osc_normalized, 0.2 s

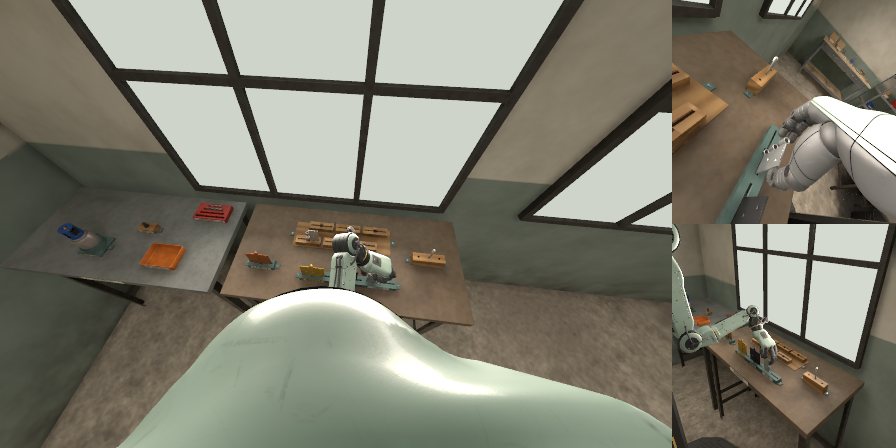R 399 -229 950, -4 2 -100, -30 -95 0, 59, tips 20 17 149, 31 95 150, 8 95 150, -13 48 79. Base. Camera 100 -14 1795, 55 -11 -83, -19 -98 0

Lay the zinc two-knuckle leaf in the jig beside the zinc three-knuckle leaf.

[-0.001, -0.002, 0.110, 0.000, 0.000, 0.000, -0.02, 0.000, 0.000, 0.000, 0.000, 0.000, 0.000, 0.000, 0.000, 0.000, 0.000, 0.000, 0.000, 0.000, 0.000, 0.000]
